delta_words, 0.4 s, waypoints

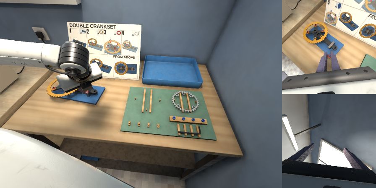R 134 -524 206, -41 -32 85, 15 90 41, 128. L -244 385 374, -31 85 42, 81 0 59, 15. Base. Head 22 48. Camera 1359, 0 74 67, 100 0 0

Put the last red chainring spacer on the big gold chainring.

R right 0 L left 114 up 1 away 44 tipaway 1 ccw 9 close 5 B500500500
